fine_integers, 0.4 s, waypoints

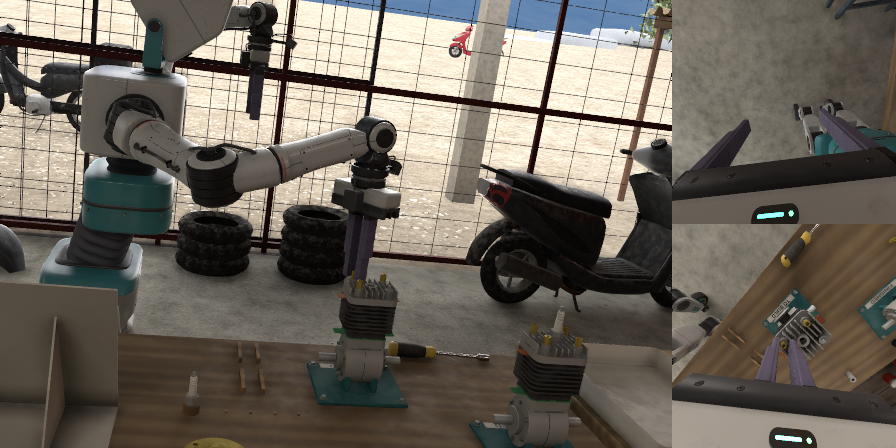R 484 -438 224, 0 0 -100, 57 -82 0, 17. L 324 299 416, 0 0 -100, 0 -100 0, 128. Base. Camera 150 -1718 638, 21 95 -24, 97 -18 14
48376,-43796,22447,29924,9433,45,1735,32397,29874,41627,31413,9,4,12800,0,0,0

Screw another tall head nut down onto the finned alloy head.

48377,-43781,22435,25214,18697,57,1735,32323,29963,41651,31414,8,7,12800,47,-1,0
